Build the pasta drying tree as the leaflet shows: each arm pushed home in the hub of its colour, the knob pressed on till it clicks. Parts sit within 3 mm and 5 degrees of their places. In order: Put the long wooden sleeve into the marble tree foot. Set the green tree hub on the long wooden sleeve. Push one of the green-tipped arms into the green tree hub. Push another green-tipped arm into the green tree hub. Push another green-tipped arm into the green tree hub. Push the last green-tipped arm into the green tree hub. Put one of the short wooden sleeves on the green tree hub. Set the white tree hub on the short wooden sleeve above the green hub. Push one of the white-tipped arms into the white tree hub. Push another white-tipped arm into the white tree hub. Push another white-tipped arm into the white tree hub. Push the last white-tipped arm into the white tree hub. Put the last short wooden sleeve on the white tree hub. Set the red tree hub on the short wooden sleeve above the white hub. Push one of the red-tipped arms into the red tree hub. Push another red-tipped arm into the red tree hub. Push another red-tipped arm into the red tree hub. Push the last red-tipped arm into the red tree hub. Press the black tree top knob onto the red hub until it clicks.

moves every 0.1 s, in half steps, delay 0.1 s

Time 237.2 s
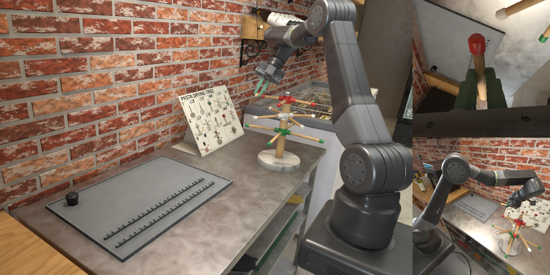C521 R558565549452583471587539468011e590492475

R585478597518540514500
R588486594516538515500
R593500588514534512500
R596512578510530510500
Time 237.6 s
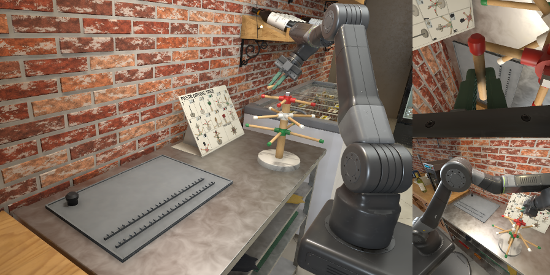C521 R577561570439579497570552451011e601495480

R591526560506518505500
R584538538
R566540509501490494500
R548536488499478488500
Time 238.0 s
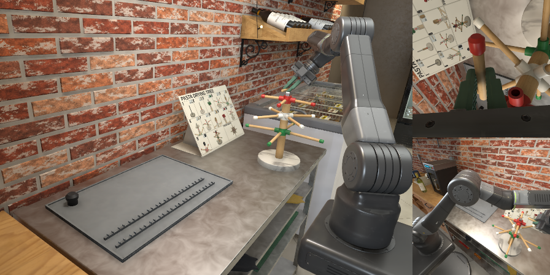C521 R596567582437577506563556446011e612502487

R528524480498476487500
R513514483499482491500
R506506491
R503500493499498498500
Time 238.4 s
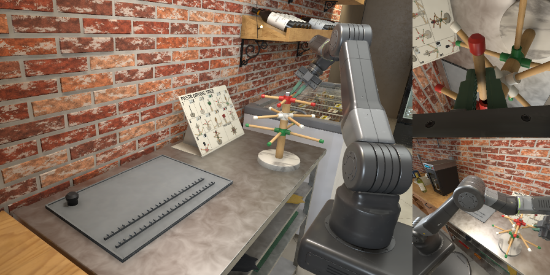C521 R601572580442582496574551456011e613507491

hold
hold
R499498498
hold
R498498494
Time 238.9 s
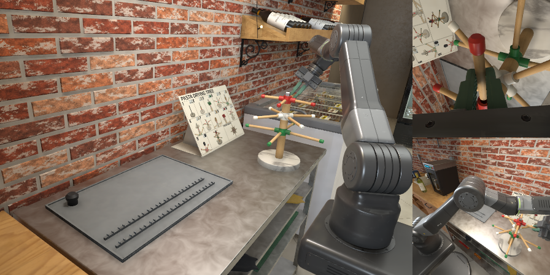C521 R601572579443582496575550456011e613507492

R495498486
R490498480
R489498478
R489498478
